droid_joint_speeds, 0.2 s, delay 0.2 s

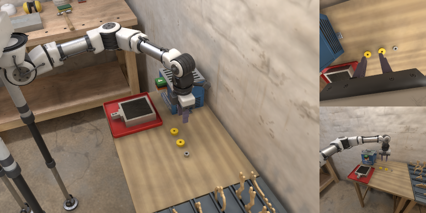R joints -23 94 90 80 -94 -91 -68, 811 -171 112, 0 0 -100, 20 -98 0, 36. Torso joints 681. Base. Camera 653 -978 865, 7 76 -65, 99 -14 -6

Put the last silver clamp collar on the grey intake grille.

[0.42, -0.13, 0.15, -0.30, 0.08, 0.16, -0.12, 0.68, -0.001, 0.000, 0.000, 0.00]
